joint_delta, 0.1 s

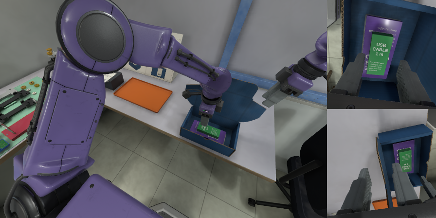R joints 138 -4 3 60 45 -95 -59, 608 -139 231, -4 26 -97, -100 0 4, 35. L joints 144 -2 30 95 -6 -54 -38, 518 38 119, 12 -8 -99, 99 1 12, 50. Torso joints 682. Base. Camera 118 35 576, 59 31 -75, 46 -89 0

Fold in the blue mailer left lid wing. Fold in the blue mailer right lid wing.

R501500500501500501500500 L505687502515543426406497 B500500500
